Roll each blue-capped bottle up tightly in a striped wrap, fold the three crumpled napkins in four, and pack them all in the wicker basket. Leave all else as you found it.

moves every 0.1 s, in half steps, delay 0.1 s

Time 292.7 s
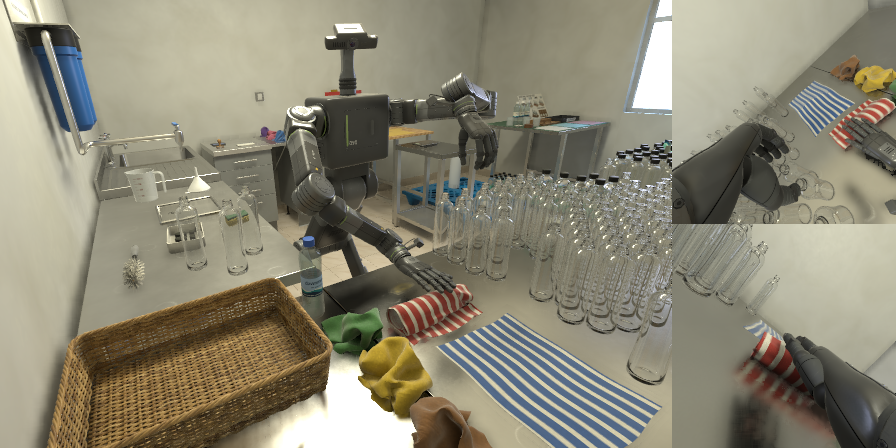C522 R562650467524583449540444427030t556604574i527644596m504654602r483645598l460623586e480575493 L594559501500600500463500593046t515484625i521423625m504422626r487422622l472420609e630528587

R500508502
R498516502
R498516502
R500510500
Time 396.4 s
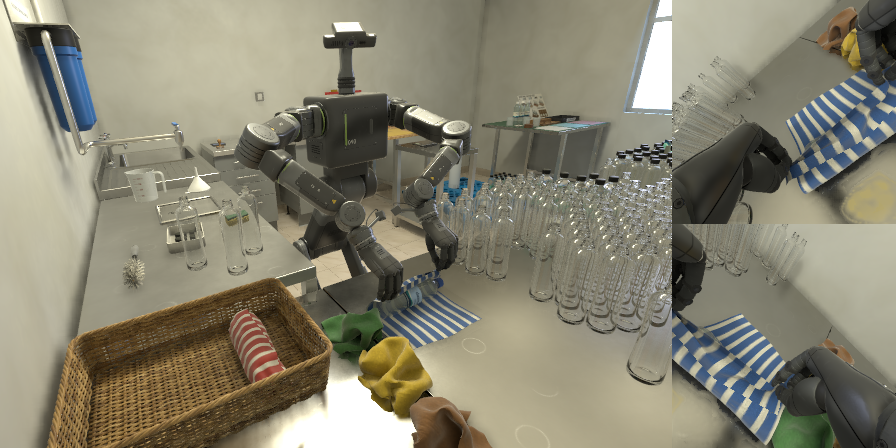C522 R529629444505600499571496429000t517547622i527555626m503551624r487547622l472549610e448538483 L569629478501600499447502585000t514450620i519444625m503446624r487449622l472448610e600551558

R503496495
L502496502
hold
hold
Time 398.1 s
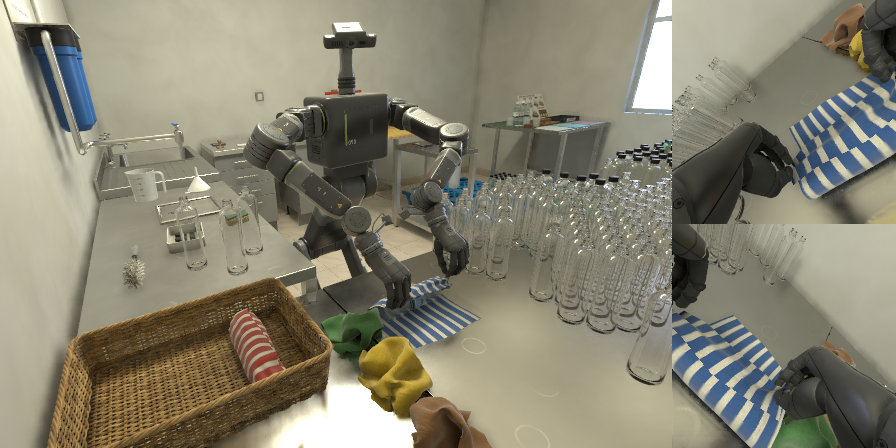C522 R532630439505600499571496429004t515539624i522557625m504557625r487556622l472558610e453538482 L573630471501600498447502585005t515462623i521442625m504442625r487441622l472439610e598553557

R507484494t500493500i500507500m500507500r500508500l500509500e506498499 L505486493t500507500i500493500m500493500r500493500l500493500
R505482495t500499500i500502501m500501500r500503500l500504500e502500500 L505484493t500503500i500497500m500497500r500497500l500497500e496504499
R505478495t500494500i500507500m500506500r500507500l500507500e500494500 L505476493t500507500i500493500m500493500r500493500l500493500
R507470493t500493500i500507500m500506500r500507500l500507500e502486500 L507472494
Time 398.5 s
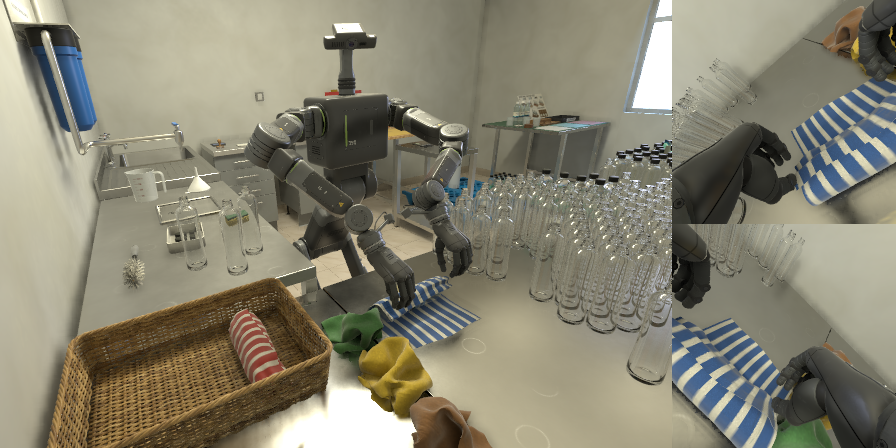C522 R534628437505600499571496429018t515530625i521563625m504564625r487564622l473566610e454538482 L574628469501600498447502585021t515471624i521435625m504435625r487435622l472433610e598553557

R509462492e498488500 L509462492r500496500
R509460492e494494501 L507460494
R507458494 L507458494
R505456495 L505456495
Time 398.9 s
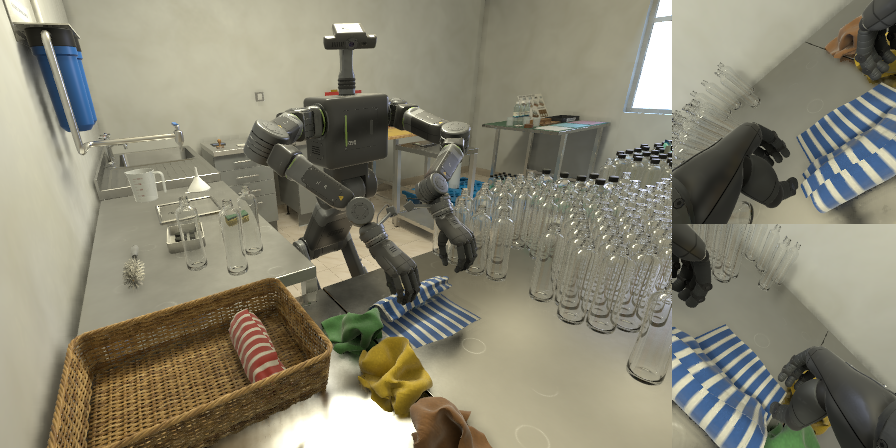C522 R535622435505600499571496429031t515524625i521570625m504569625r487571622l473572610e453536482 L575622467501600498447502585030t515476624i521430625m504430625r487430622l472428610e599551557

R504456497 L505456495
R502462498 L504460497
R502474500 L504474499
hold
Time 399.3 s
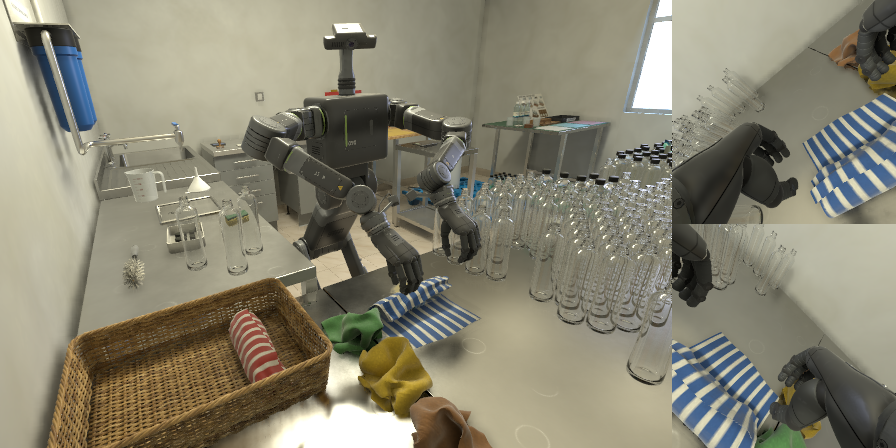C522 R536614433505600499571496429031t515524625i521570625m504569625r487571622l473573610e452532482 L576614466501600498447502585031t515476624i521430625m504430625r487430622l472428610e600547557

hold
R501496504
R501496504 L499498504
hold
hold
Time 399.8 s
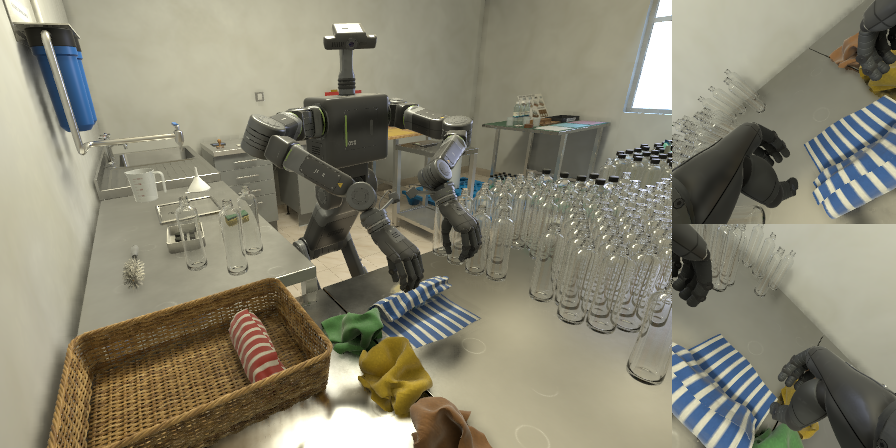C522 R536613433505600499571496429031t515524625i521570625m504569625r487571622l473573610e452532482 L576613466501600498447502585031t515476624i521430625m504430625r487430622l472428610e600546557

L503494504
L510476510500500502500
L524444520503502504500
L538404535505506503500
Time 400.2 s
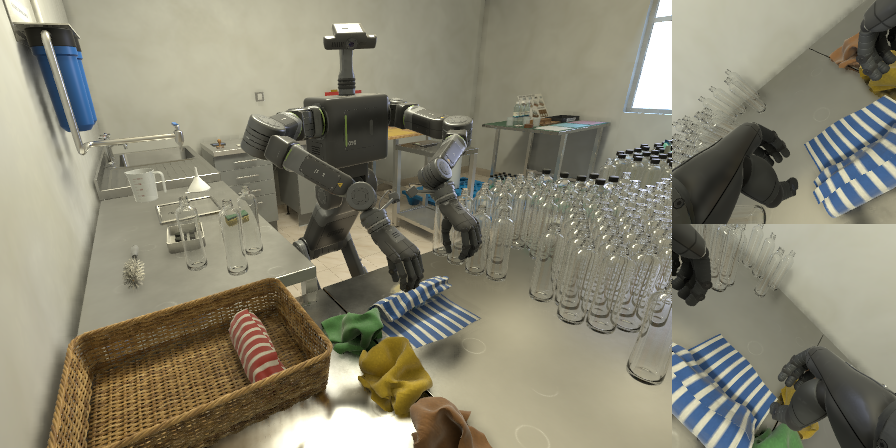C522 R536613433505600499571496429031t515524625i521570625m504569625r487571622l473573610e452532482 L577611466501600499447502585031t515476624i521430625m504430625r487430622l472428610e601545557

L545370550505510503500
L546344566503514504500
L542338575500516502500e571436567
L534346579500518500500e561444569
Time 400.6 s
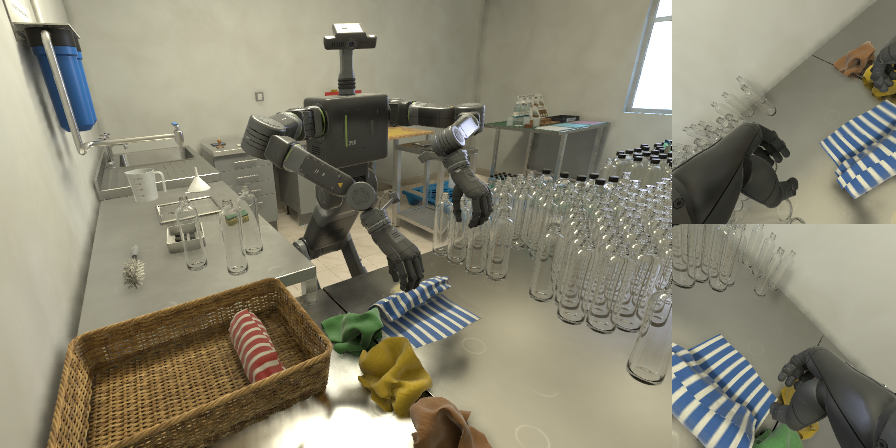C522 R536613433505600499571496429031t515524625i521570625m504569625r487571622l473573610e452532482 L585588475499600501452499588031t515476624i521430625m504430625r487430622l472428610e614534566

L523376573500516498500e544458556
L513418553500512498500e526470538
L506460527
hold
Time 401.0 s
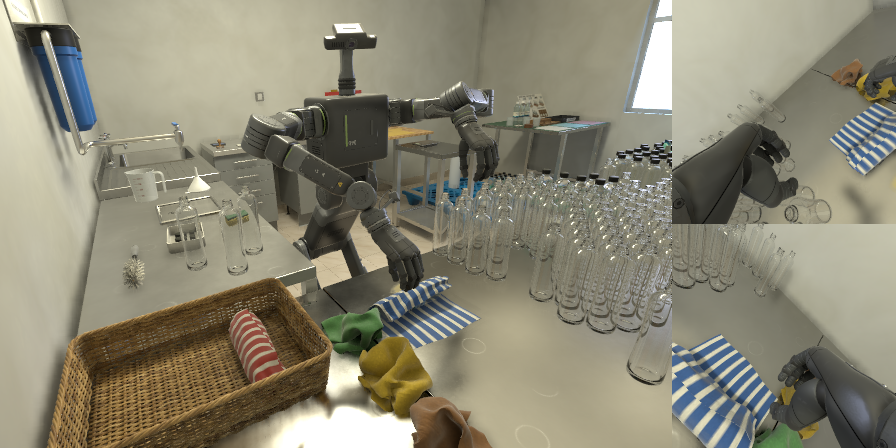C522 R536612434505600499571496429031t515524625i521570625m504569625r487571622l473573610e452532482 L590563488500600499462500592031t515476624i521430625m504430625r487430622l472428610e624525578

hold
hold
L501498504
hold
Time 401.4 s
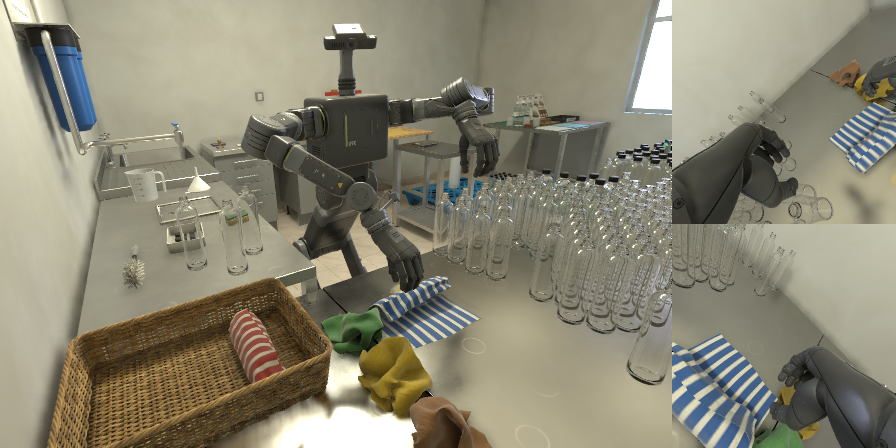C522 R536613433505600499571496429031t515524625i521570625m504569625r487571622l473573610e452532482 L590562489500600500463500593031t515476624i521430625m504430625r487430622l472428610e624524579

hold
Rt508503500i501507501m500502501
Rt533518496i502523500m500512503r500508501l499502500
Rt549538482i503549490m499546501r499523502l496511499
Rt542555466i504556478m500565488r496553491l491531491 L501498504
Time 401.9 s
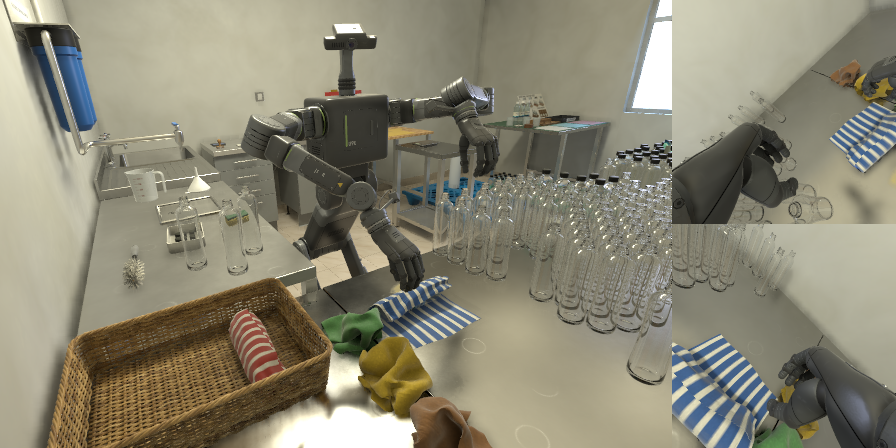C522 R536613433505600499571496429033t528528625i522580626m504574627r487573622l472573610e452532482 L590562489500600500462500593031t515476624i521430625m504430625r487430622l472428610e624524579

Rt513559456i504546473m500558479r495562476l490539483
Rt489545465i502523482m501537477r497544476l493532482
Rt488523482i501510490
Rt492509493m500508492r500506494l499508493
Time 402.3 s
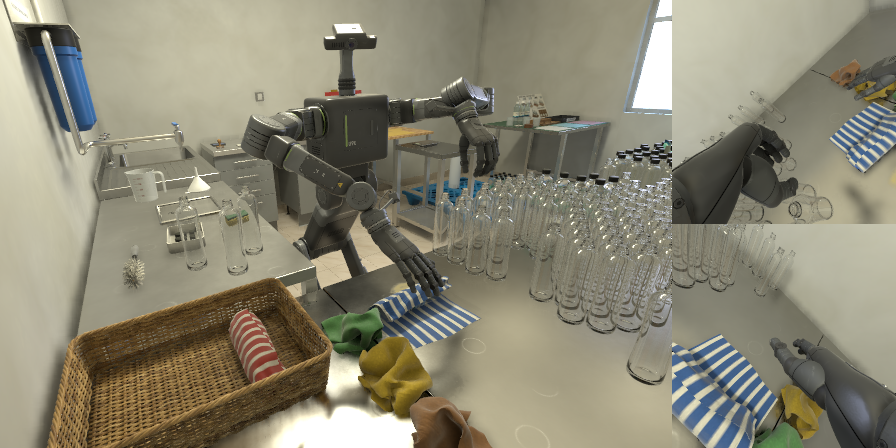C522 R536613433505600499571496429033t565595580i526640600m504645610r483639604l462613595e452532482 L591562489500600500463500593031t515476624i521430625m504430625r487430622l472428610e624524579

Rt496503499l499505494
R503500516498502498500l499503496
R505504536495506497500t498500501
R510510557491508494500
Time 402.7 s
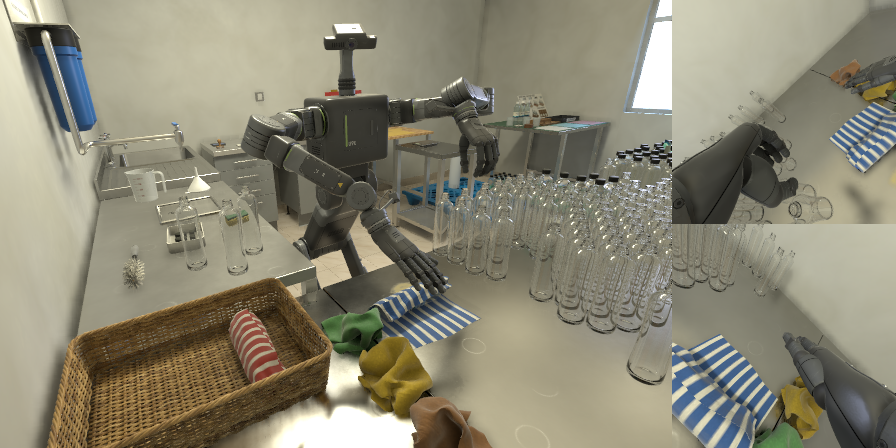C522 R536613434505600499570495429029t556604574i527643597m504653602r482645598l460622586e451532482 L591562489500600500462500593031t515476624i521430625m504430625r487430622l472428610e624524579

R512512569488510492500
R513520575488510490500
R515522573486510491500
R516528570485510489500
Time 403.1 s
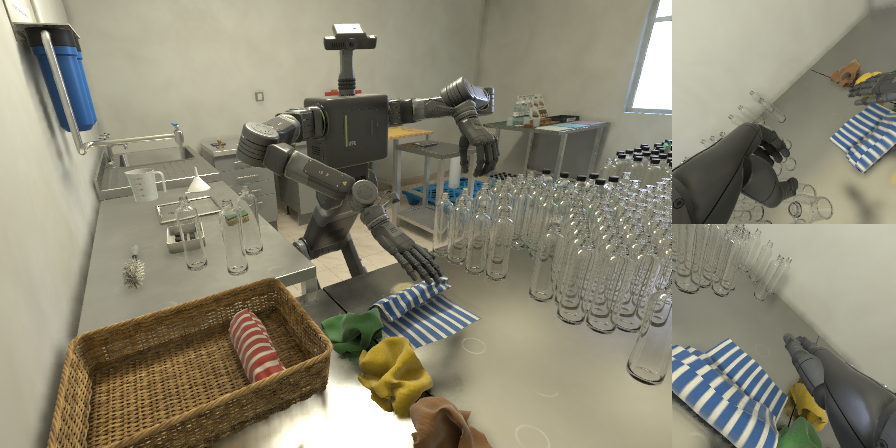C522 R538616446510599491565487425030t556604574i527643597m504653602r482645598l460623585e447538483 L590562489500600500463500593031t515476624i521430625m504430625r487430622l472428610e624524579

R518530568484510489500e507550505
R516536568484508489500e515552505
R517538566482506489500e522554506
R517544562482506489500
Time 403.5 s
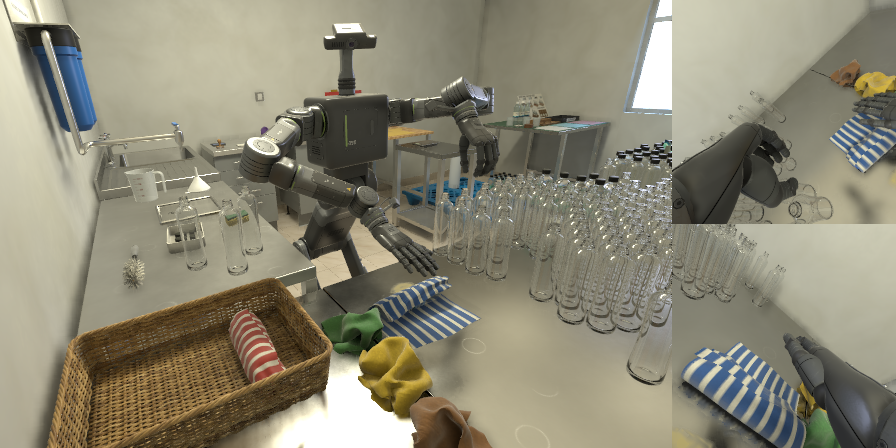C522 R542622459516596479558474423030t556604574i527643597m504653602r482645598l460623585e447548484 L591562489500600500462500593031t515476624i521430625m504430625r487430622l472428610e624524579

R518546560482506489500
R517552554482504489500
R516558548482504489500
R515562544482504489500e539566521
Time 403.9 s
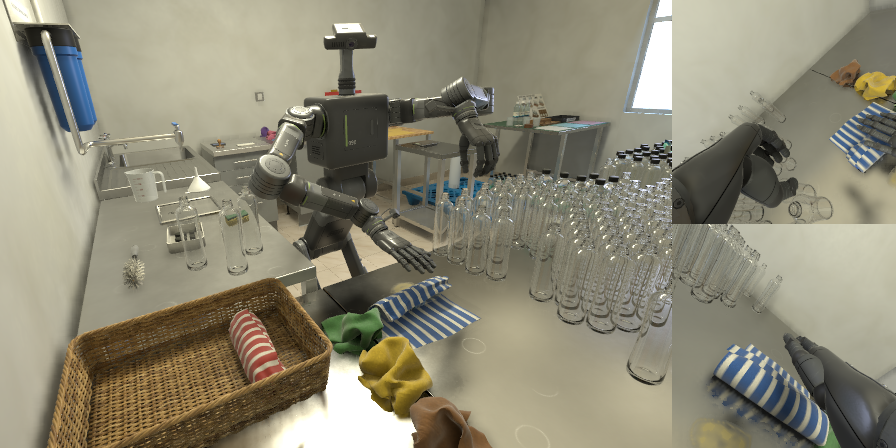C522 R545631470522592467553460425030t556604574i527643597m504653602r482645598l460623585e453561486 L591562489500600500462500593031t515476624i521430625m504430625r487430622l472428610e624524579

R515562542482504489500e544564524
R513558534484502491500
R511550526487502495500
R506534517491502498500
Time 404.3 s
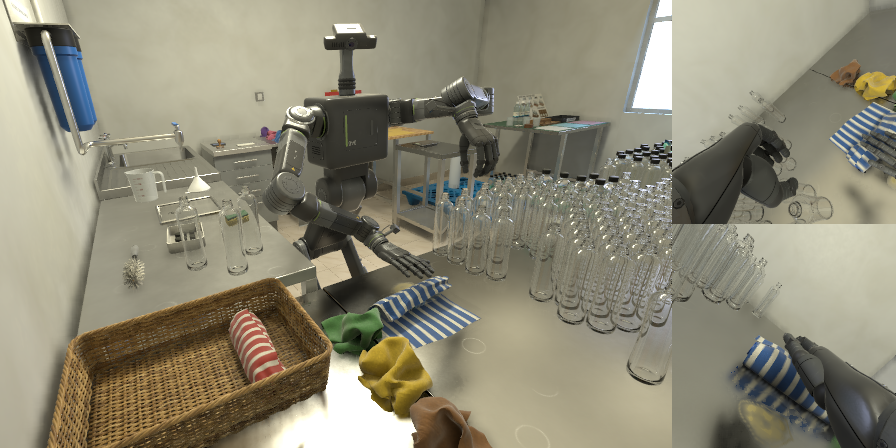C522 R548644477528585456548448430030t556604574i527643597m504653602r482645598l460623585e460574491 L591562489500600500463500593031t515476624i521430625m504430625r487430622l472428610e624524579

hold
hold
hold
hold
R507502493
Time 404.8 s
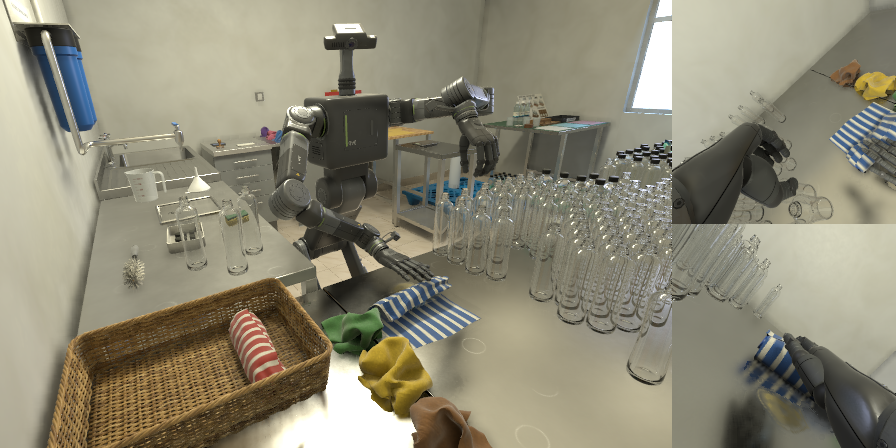C522 R549648479528583452547444431030t556604574i527643597m504653602r482645598l460623585e463579494 L591562489500600500463500593031t515476624i521430625m504430625r487430622l472428610e624524579

R511506484
R513510481
R510512488
R505512495
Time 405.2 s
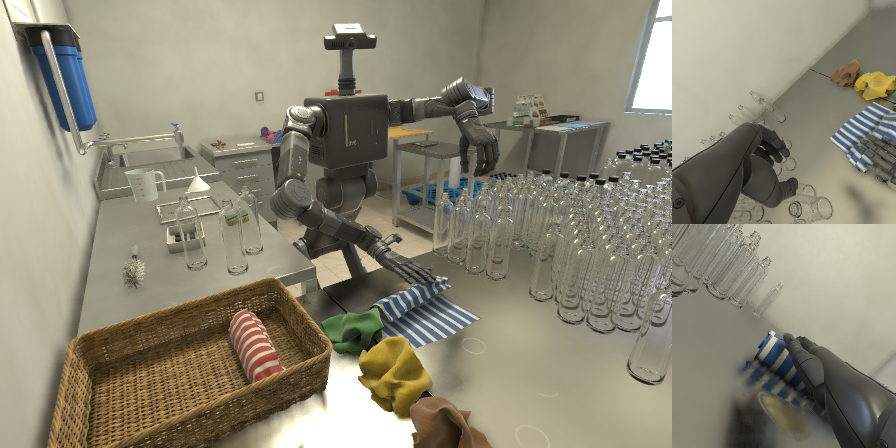C522 R551650476528583452547445431030t556604574i527643597m504653602r482645598l460623585e464579494 L591562489500600500462500593031t515476624i521430625m504430625r487430622l472428610e624524579

R502510500
R500506500
R498504502
hold
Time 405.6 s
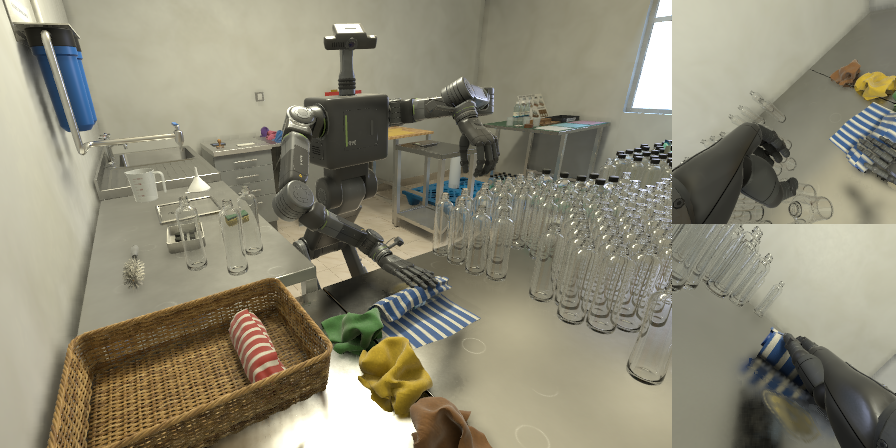C522 R552652475528583452547444431030t556604574i527644596m504653602r482645598l460624584e465580495 L591562489500600500463500593031t515476624i521430625m504430625r487430622l472428610e624524579

hold
R500502500
Ri500499502l500498502
hold
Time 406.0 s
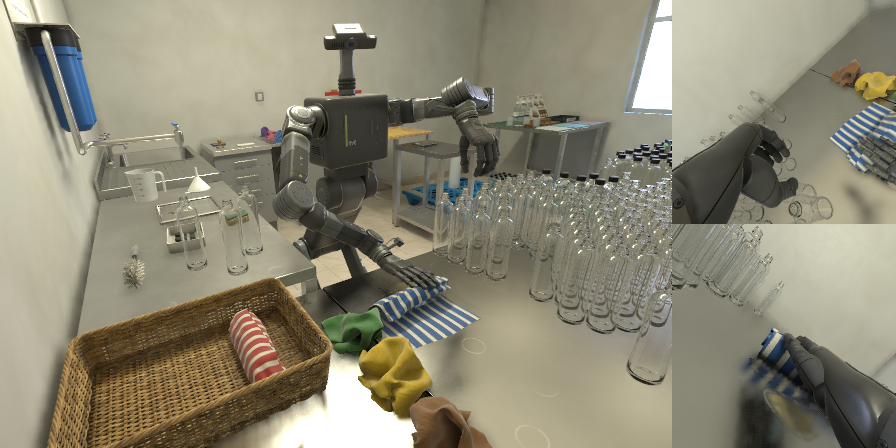C522 R552652475529583452546444432030t556604574i527644596m504653602r482645598l460624584e465581495 L591562489500600500462500593031t515476624i521430625m504430625r487430622l472428610e624524579

Rl500498503
R500502498i500497503e507496496
R505502493
R509502486i500497503l500497503
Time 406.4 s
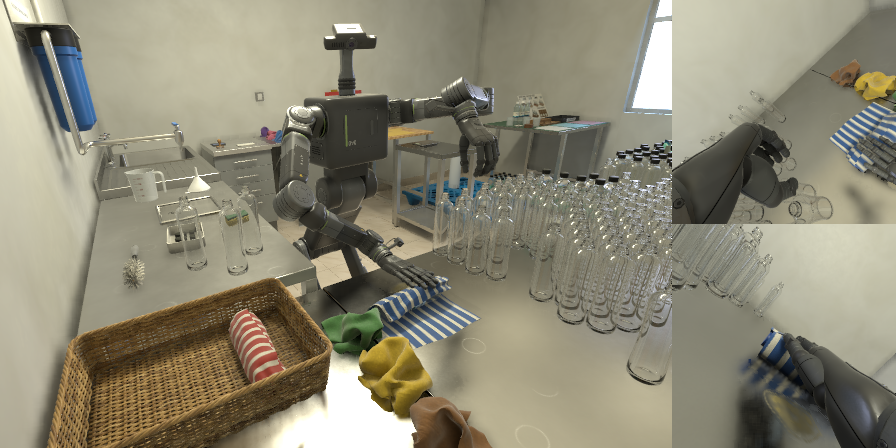C522 R552652475529583451546444432030t556604574i527644596m504653602r482645598l460624584e466580495 L591562489500600500462500593031t515476624i521430625m504430625r487430622l472428610e624524579

R511502482502500500500
R511502482l501497503
R513502481
R513500481i501499501
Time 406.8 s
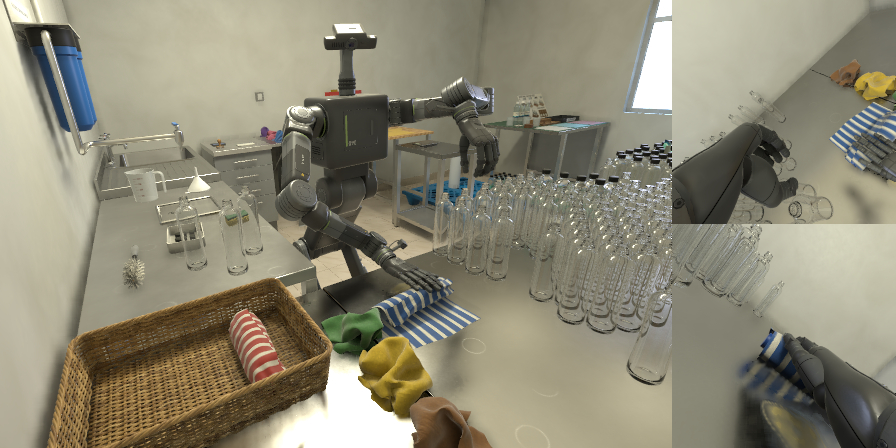C522 R554652471529583451546444432029t556604574i527643598m504653602r482645598l460623584e467580494 L591562489500600500463500593031t515476624i521430625m504430625r487430622l472428610e624524579

R514500479i500500499l500497503
R514500479i500501499l500497503
R514500479e516494497
R513500481e516494497
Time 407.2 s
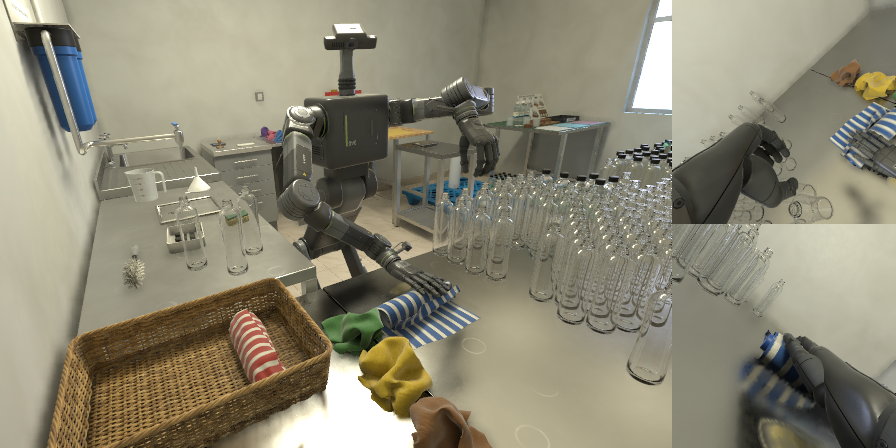C522 R557652467529583452547444431030t556604574i527643597m504653602r482645598l460622586e469580494 L591562489500600500463500593031t515476624i521430625m504430625r487430622l472428610e624524579

R509500484
R506498491l500499502
hold
Rl500499501
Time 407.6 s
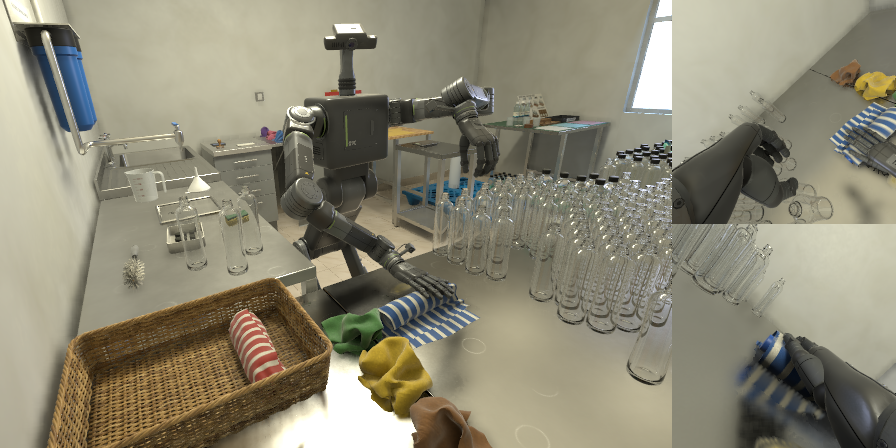C522 R559652464529583452547444431030t556604574i527643597m504653602r482645598l460622586e471579494 L591562489500600500462500593031t515476624i521430625m504430625r487430622l472428610e624524579

Rl500499501
Rt499500500
hold
R497500505l500500501
R494500509
R489500516l500499501
R486500523l500499500
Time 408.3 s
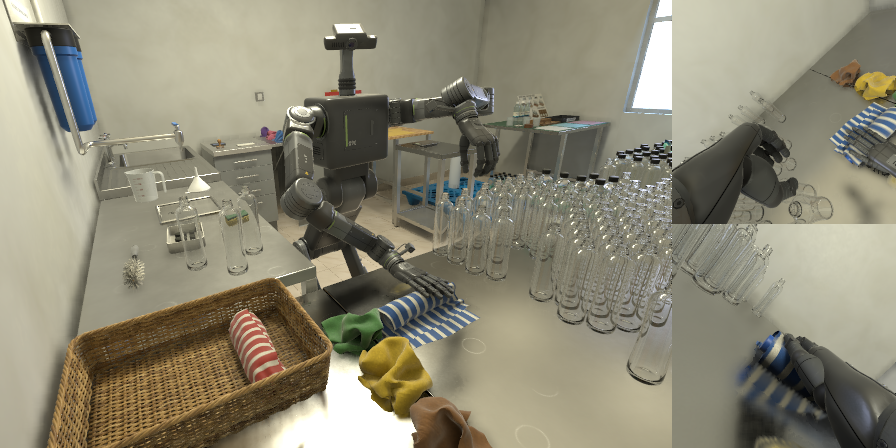C522 R559652464529583452547444431030t555604574i527643597m504653602r482645598l460624585e471579494 L591562489500600500462500593031t515476624i521430625m504430625r487430622l472428610e624524579

R485500526l500499501
R483500526l500499501
R482498524
R483498526t501500500e492500502
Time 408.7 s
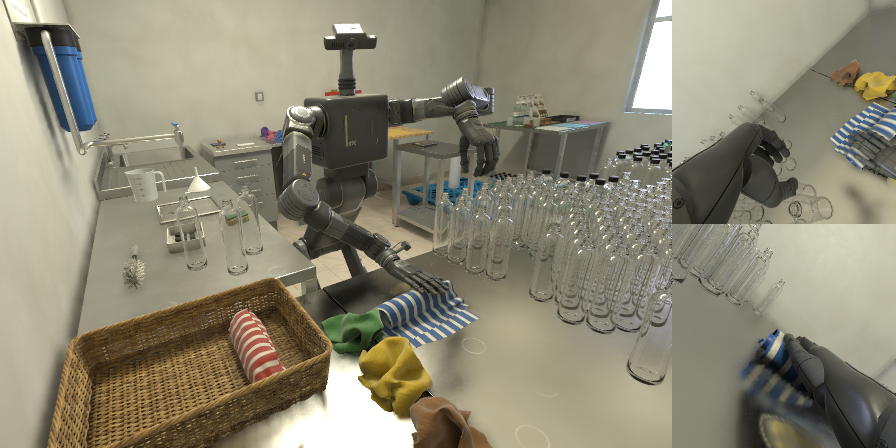C522 R556652469529583452546444431030t555604574i527643597m504653602r482645598l460624584e469580494 L591562489500600500462500593031t515476624i521430625m504430625r487430622l472428610e624524579

R485500526l500498503e494500501
R485500526e494502501
R483502526l500497503
R483500526
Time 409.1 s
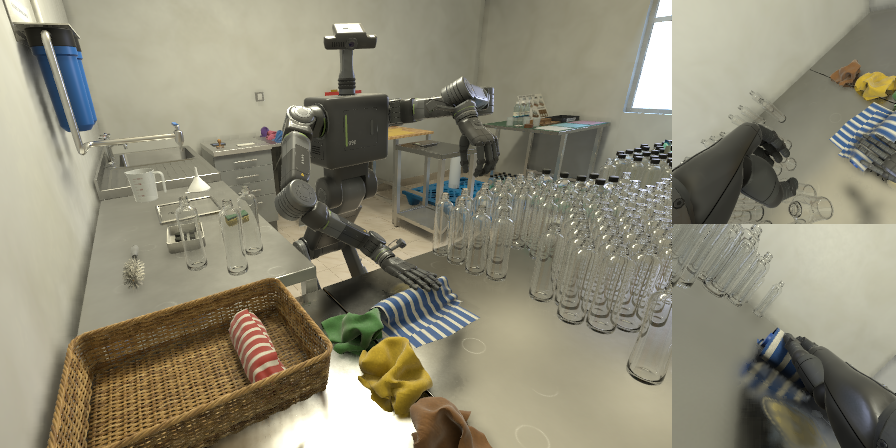C522 R553652473529583452546444431030t556604574i527643597m504653602r482645598l460624584e467580494 L591562489500600500462500593031t515476624i521430625m504430625r487430622l472428610e624524579

R483502526
R483502526l500497503
R485502526
R486502521
